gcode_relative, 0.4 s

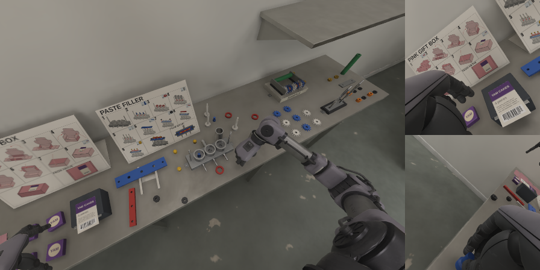R 351 -368 63, 0 0 -100, -6 100 0, 1, tips 15 39 124, 21 59 126, 5 51 124, -11 40 61, -27 38 55. L 443 358 216, 0 0 -100, -100 0 0, 96, tips 15 12 123, 26 -105 124, 5 -106 125, -16 -106 122, -40 -102 103. Base. Head -34 58. Camera 217 -39 776, 44 -30 -85, -56 -83 0

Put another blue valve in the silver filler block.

T1 G91 G1 X0.6 Y0.3 Z2.3 A0.0 B0.0 C0.0 S0.0
T1 M100 (index) 0.0 -1.0 -0.4
T1 M100 (ring) -0.1 1.1 -2.6
T1 M100 (little) 0.0 0.5 -2.0
